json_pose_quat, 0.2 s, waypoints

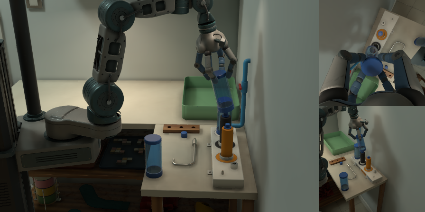R 599 -58 310, 23 -5 -97, -78 59 -21, 52, tips 0 -35 157, 35 0 157, 0 36 157, -35 0 157. Base. Camera 150 -1413 812, 16 90 -40, 98 -18 -3
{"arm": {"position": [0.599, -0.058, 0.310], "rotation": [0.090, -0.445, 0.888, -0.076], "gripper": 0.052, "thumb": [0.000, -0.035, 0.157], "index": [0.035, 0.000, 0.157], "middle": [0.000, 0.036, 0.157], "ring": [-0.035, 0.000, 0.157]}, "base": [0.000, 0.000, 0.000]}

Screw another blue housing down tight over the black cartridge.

{"arm": {"position": [0.605, -0.060, 0.298], "rotation": [0.074, -0.446, 0.890, -0.063], "gripper": 0.037, "thumb": [0.000, -0.025, 0.154], "index": [0.018, 0.000, 0.151], "middle": [0.000, 0.019, 0.151], "ring": [-0.019, 0.000, 0.151]}}
